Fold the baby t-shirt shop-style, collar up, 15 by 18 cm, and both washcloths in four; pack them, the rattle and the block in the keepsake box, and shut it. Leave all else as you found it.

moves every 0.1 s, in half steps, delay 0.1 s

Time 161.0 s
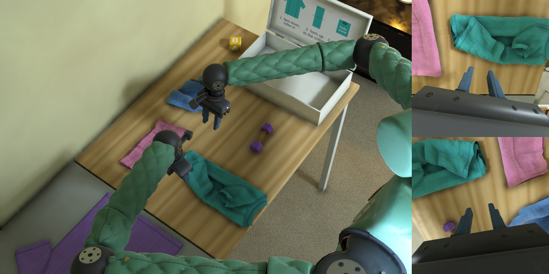C555 R491889542489599487422500563037e623826563 L469891495514598511563500422029e433794375

L535536570502528501500
L531538559502520501500
L524538548500512500500
L521540538
L515540527e525532546
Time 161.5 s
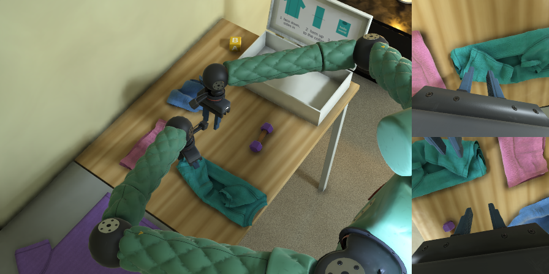C555 R491889542489599487422500563037e623826563 L478902513516598508547499412029e440803393

L508540514502500501500e520530531
L504534506e517526524
L501528498e514530514
L501518498e512524513
L501514496500500500497
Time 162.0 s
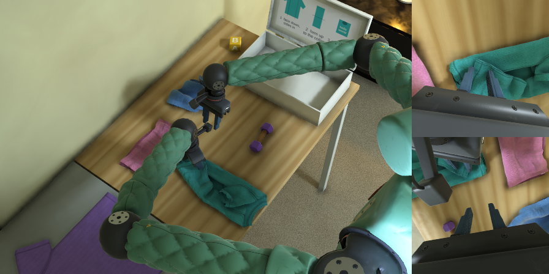C555 R491889542489599487422500563037e623826563 L479911515516598508547500412029e442807397

L501506498500500500496
hold
L501498498500500500503
L501498496500500500496
hold
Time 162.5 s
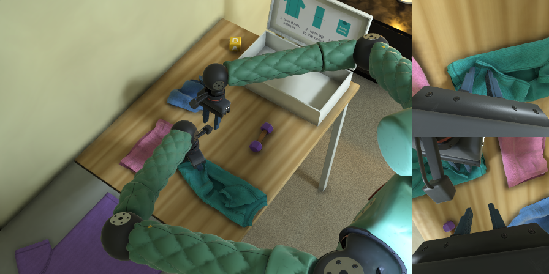C555 R491889542489599487422500563037e623826563 L479912515516598508547500412027e443808397

hold
hold
L499498497500500500493
hold
L501498498
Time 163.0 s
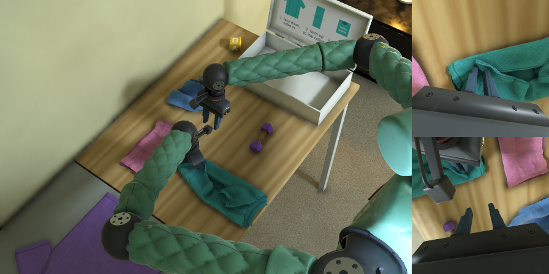C555 R491889542489599487422500563037e623826563 L479912515516598508547499412014e443808397

L501498498502500501493
L501498498502500501493
L501498496500500500495
hold
hold
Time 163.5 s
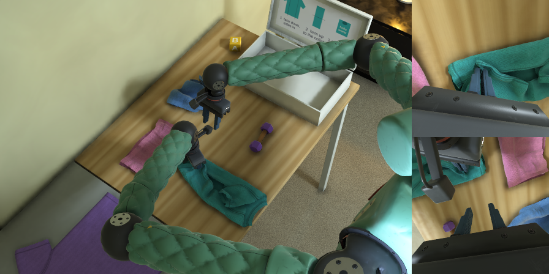C555 R491889542489599487422500563037e623826563 L479913515516598508547500412002e443808397

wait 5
L499496497
L497494497
L494490493
L491482490
L485476488
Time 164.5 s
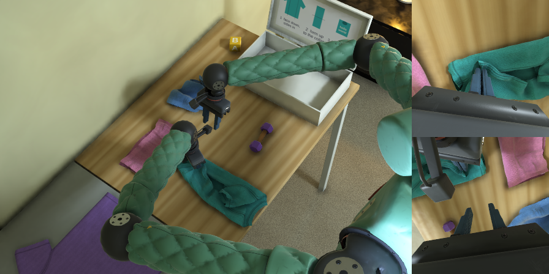C555 R491889542489599487422500563037e623826563 L478911514516598508547500412002e442807396

L484472487
L485474488
L489478489
L493486491
hold
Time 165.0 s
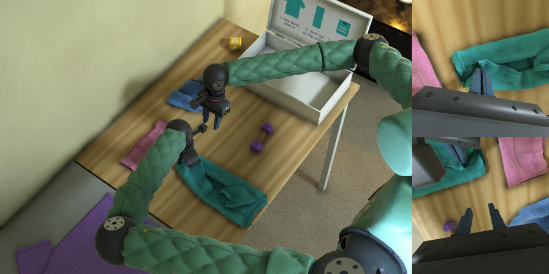C555 R491889542489599487422500563037e623826563 L475906512516598508547500412002e440804392

L499496497
hold
hold
hold
hold
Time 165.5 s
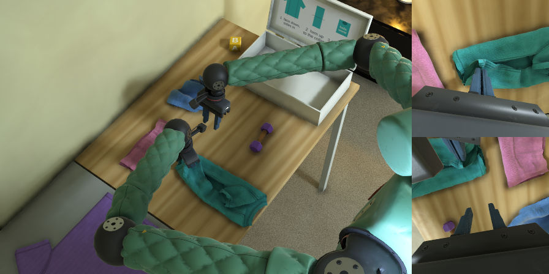C555 R491889542489599487422500563037e623826563 L474906512516598508547500412002e440804392

L500496496
L498496493
hold
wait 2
L497494497500496500500
L490490492500492500500
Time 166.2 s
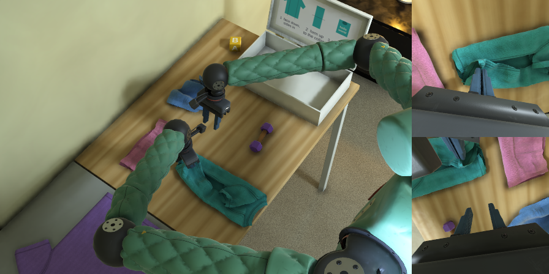C555 R491889542489599487422500563037e623826563 L474906512516598508547500412002e440804391

L481486484500486500500e497496492
L474484479500482500500
L469484475500478500500
L468490472500476500500
L468494472500478500500
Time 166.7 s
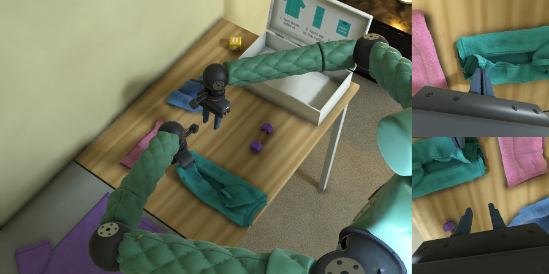C555 R491889542489599487422500563037e623826563 L467902507514598511562500422002e437801384

L470498473500482500500
L472500472500484500500e496506481
L472502472500484500500e496504481
L472506472500482500500e498508484
L476510478500480500500e500512489
